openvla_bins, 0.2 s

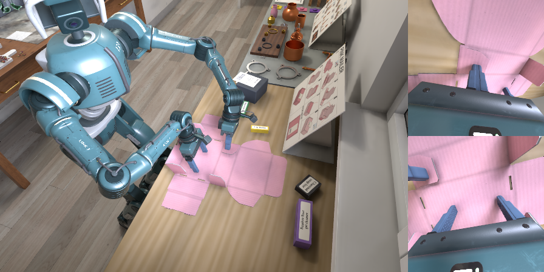R -15 92 1061, 31 70 64, -33 71 -62, 92. L 96 41 1093, -5 87 49, -31 45 -84, 0. Base. Camera 862, -5 -67 -74

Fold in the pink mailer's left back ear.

128 128 128 128 128 128 213 130 117 119 136 121 121 0 128 128 128
